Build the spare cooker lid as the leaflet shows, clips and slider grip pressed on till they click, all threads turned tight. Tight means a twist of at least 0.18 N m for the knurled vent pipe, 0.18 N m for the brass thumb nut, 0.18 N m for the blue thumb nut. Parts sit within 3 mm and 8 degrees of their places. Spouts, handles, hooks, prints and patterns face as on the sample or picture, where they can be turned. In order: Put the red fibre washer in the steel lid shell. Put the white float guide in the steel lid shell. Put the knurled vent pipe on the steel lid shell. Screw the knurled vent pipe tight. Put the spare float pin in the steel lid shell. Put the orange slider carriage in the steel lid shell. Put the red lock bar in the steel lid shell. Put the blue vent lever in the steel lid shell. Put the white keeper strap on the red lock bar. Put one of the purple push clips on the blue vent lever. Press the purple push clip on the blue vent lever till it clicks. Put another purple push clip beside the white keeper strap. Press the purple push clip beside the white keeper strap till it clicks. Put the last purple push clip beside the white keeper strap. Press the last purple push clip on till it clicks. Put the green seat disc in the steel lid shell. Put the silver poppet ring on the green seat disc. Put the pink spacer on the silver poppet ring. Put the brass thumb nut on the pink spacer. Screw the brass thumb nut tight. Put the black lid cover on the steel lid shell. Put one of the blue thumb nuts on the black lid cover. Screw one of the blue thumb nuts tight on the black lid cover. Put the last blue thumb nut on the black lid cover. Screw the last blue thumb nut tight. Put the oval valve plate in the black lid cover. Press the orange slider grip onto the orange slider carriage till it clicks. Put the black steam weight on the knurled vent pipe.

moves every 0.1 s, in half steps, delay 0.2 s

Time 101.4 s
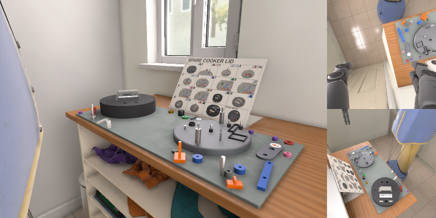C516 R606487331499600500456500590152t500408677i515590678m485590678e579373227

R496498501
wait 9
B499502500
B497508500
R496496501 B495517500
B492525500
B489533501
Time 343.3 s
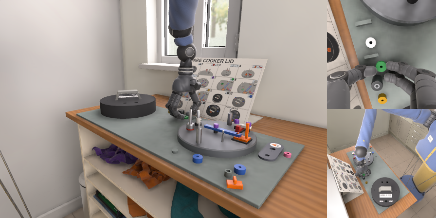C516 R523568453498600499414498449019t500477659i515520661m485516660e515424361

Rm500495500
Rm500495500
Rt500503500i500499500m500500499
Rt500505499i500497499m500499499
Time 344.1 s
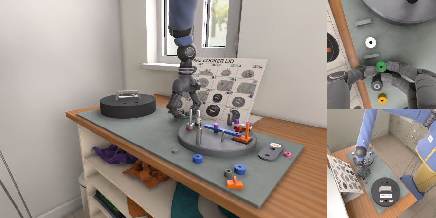C516 R523568453498600499414498449013t500479658i515519660m485509659e515424361

Rt500504498i500496498m500497498
Rm500498499
hold
hold
Rt500503499
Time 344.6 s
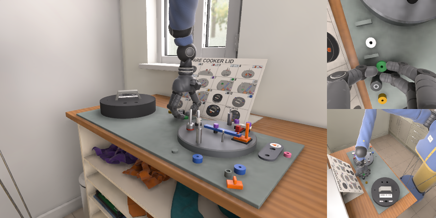C516 R523568453498600499414497449011t500480658i515520660m485506659e515424361

hold
R497500500
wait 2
R499488501
R497470500
R499444496500502500500
R502426487500506500500e492456477
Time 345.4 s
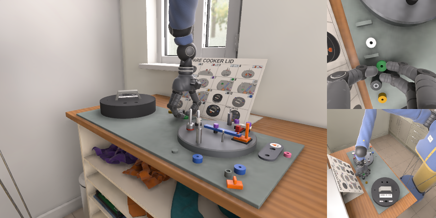C516 R523566453498600499414498449011t500480659i515520660m485506659e515423361

R512418461500520500500
R520422431500536500500
R531444402499544501500
R537468388499546501500e514494390
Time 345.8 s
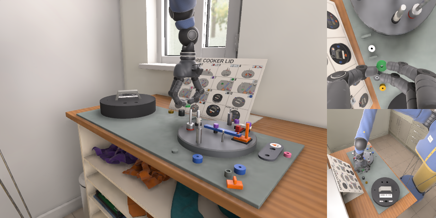C516 R525551447498600499409498459011t500480659i515520660m485506659e514414353

R539484381499546501500e512502387
R537484382499544501500e507506386
R537484382500544500500e502506385
R536484384500546500500
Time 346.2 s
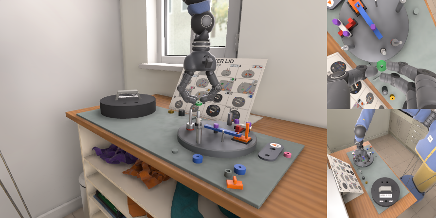C516 R534545423498600500400498492011t500480659i515520660m485506659e517411328

R537488385499544501500
R537496391497542500500e493516405
R528518413497534500500e498532425
R516536441497524500500e507560444
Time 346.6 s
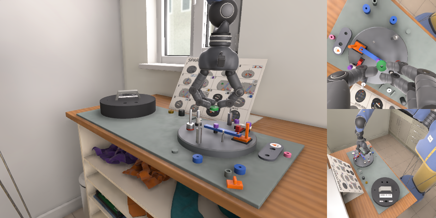C516 R542542397497600502403497526011t500480659i515520660m485506659e516413302

R508542471497512500500e512560472
R502536493e510536496
R497522500e506516503
R496510501
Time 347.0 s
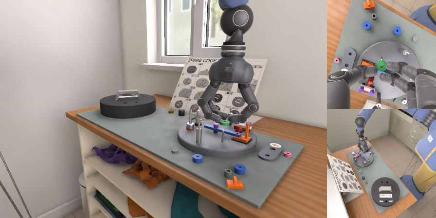C516 R546550386497600501408497540011t500480659i515520660m485506659e516422289

hold
R497500500
hold
hold
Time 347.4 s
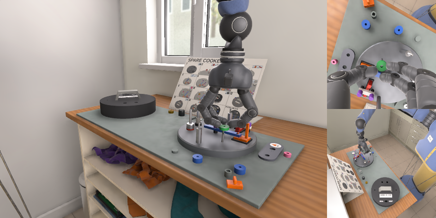C516 R546552386498600501408498540011t500480659i515520660m485506659e517423290

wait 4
R497496503
hold
hold
R497496500
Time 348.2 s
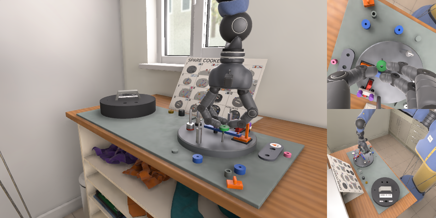C516 R546553386498600501408497540011t500480659i515520660m485506659e517424290

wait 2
R494498497
R492498494
R493498493
R494498497
hold
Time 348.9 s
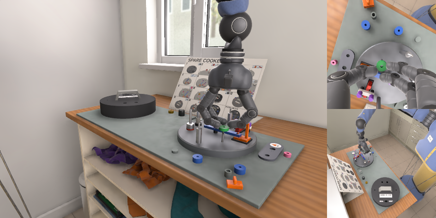C516 R545553385498600501408497540011t500480659i515520660m485506659e517424289

R497500503
R498502504
R497502503
R497504503
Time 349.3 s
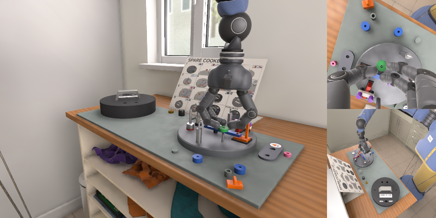C516 R545553385498600501408497540011t500480659i515520660m485506659e517424289

R497506500
R497508500
R497508500
R497508500
